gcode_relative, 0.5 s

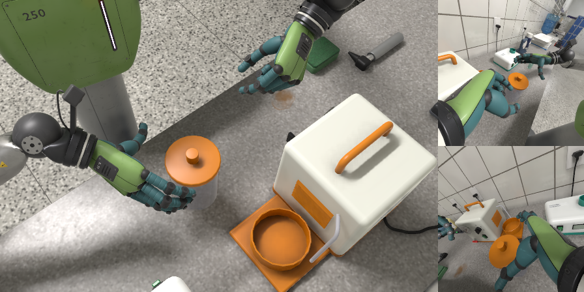R 388 74 1099, -11 84 -53, 99 14 1, 96, tips 14 -35 107, 21 129 108, 4 129 110, -13 129 106, -30 121 88. L 314 257 1145, -32 -70 -64, -91 41 0, 22, tips 15 -21 125, 16 -73 126, 6 -43 74, -10 -40 66, -21 -39 59. Camera 745 -4 1764, -45 22 -87, 43 90 1

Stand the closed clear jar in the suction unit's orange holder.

T1 G91 G1 X-1.6 Y16.4 Z-58.6 A6.5 B1.3 C0.3 S96.0
T1 M100 (thumb) 0.2 4.0 3.4
T1 M100 (index) -0.1 -9.4 7.7
T1 M100 (middle) 0.0 -9.1 6.4
T1 M100 (ring) 0.0 -6.5 4.9
T1 M100 (little) -0.2 -1.4 1.4
T2 G91 G1 X0.0 Y0.0 Z0.0 A0.0 B0.0 C0.0 S21.5
